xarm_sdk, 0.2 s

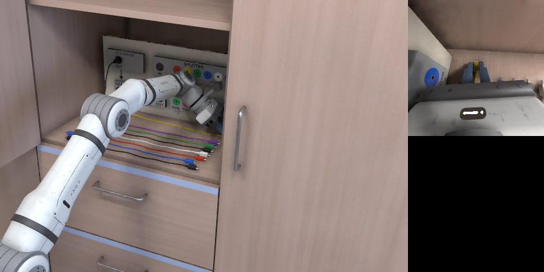R 778 -236 16, 11 -74 -67, -99 -15 1, 14. Base. Camera -530 -619 655, 85 31 -43, 36 -93 5
arm.set_servo_cartesian([777.5, -236.2, 15.7, 179.6, -48.1, -81.0])
arm.set_gripper_position(108)
base.move(0.0, 0.0, 0.0)

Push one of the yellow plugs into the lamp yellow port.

arm.set_servo_cartesian([777.6, -236.1, 15.8, 179.6, -48.0, -81.0])
arm.set_gripper_position(0)
base.move(-0.1, 0.0, 0.0)
